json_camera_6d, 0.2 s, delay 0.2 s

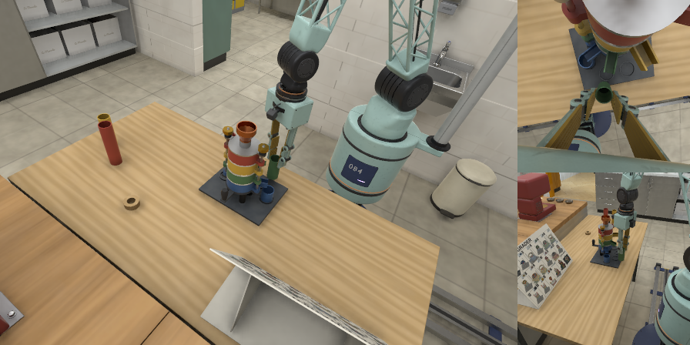R 64 -54 1001, -11 71 70, -61 -60 51, 40. Base. Camera 774, 11 -71 -70
{"arm": {"position": [0.064, -0.054, 1.001], "rotation": [-0.782, 0.369, -0.502, -0.613, -0.602, 0.511], "gripper": 0.040}, "base": [0.000, 0.000, 0.000]}

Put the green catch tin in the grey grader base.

{"arm": {"position": [0.064, -0.052, 1.003], "rotation": [-0.783, 0.368, -0.502, -0.612, -0.600, 0.515], "gripper": 0.032}, "base": [0.000, 0.000, 0.000]}
